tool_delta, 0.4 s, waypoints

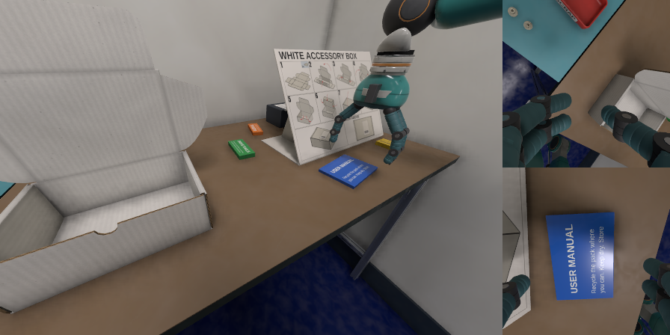R 256 171 359, 1 100 0, 62 -1 -79, 111, tips 0 -65 145, 12 64 147, -12 64 147. L -435 15 7, 12 90 41, 35 -42 83, 29, tips 0 23 146, 12 -22 146, -12 -22 146. Base. Head -28 33. Camera 1045, 0 55 84, 100 0 0

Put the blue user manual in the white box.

R500499560500500500501t500500500i500500500m500499500 L500500500500500500501t500500500i500501500m500501500 B500500500 E500500
